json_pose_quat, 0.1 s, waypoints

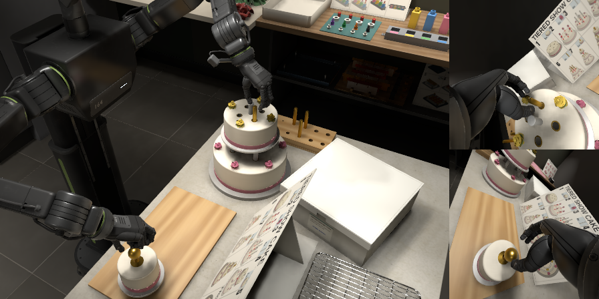R 501 -383 1057, 0 0 -100, 61 79 0, 44, tips 13 11 104, 20 67 105, 5 68 105, -8 34 56, -18 32 50. L 588 71 1188, 0 0 -100, -99 15 0, 25, tips 12 -21 104, 20 -59 106, 6 -59 106, -8 -34 55, -18 -33 50. Base. Camera 949 -733 1811, -37 64 -67, 88 48 -2
{"right": {"position": [0.501, -0.383, 1.057], "rotation": [0.001, -0.321, -0.947, 0.002], "gripper": 0.044, "thumb": [0.013, 0.011, 0.104], "index": [0.020, 0.067, 0.105], "middle": [0.005, 0.068, 0.105], "ring": [-0.008, 0.034, 0.056], "little": [-0.018, 0.032, 0.050]}, "left": {"position": [0.588, 0.071, 1.188], "rotation": [0.001, -0.653, 0.758, 0.000], "gripper": 0.025, "thumb": [0.012, -0.021, 0.104], "index": [0.020, -0.059, 0.106], "middle": [0.006, -0.059, 0.106], "ring": [-0.008, -0.034, 0.055], "little": [-0.018, -0.033, 0.050]}, "base": [0.000, 0.000, 0.000]}

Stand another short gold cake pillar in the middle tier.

{"right": {"position": [0.501, -0.384, 1.057], "rotation": [-0.001, -0.328, -0.945, -0.001], "little": [-0.018, 0.033, 0.049]}, "left": {"position": [0.602, 0.118, 1.190], "rotation": [0.002, -0.650, 0.760, -0.001], "gripper": 0.026, "thumb": [0.012, -0.020, 0.104], "ring": [-0.009, -0.034, 0.055]}}
